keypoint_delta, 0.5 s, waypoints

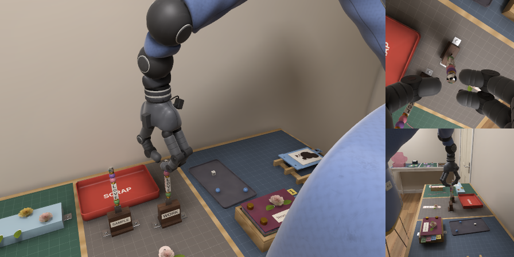R -80 406 595, 1 100 -1, 77 -1 -63, 20, tips 0 -22 159, 15 21 160, -15 20 160. Camera 609, 0 46 89, 100 1 0

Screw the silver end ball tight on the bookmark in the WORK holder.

R509500498495500464501500536t500500500i500500501m500499500
